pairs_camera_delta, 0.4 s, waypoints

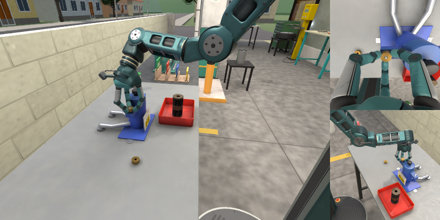R -132 -8 670, -1 88 48, 65 -37 67, 24, tips 0 -19 152, 21 12 152, -15 9 152. Base. Camera 461, 1 -87 -49

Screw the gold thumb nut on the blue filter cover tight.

position x=-1 y=-1 z=+2 rotation rx=+0.2 ry=+0.3 rz=+0.2 grip=+13 thumb thumb_x=+0 thumb_y=-8 thumb_z=+0 index index_x=+4 index_y=+2 index_z=+0 middle middle_x=-8 middle_y=+4 middle_z=+0 | base forward=+0 left=+0 turn_left=+0.0
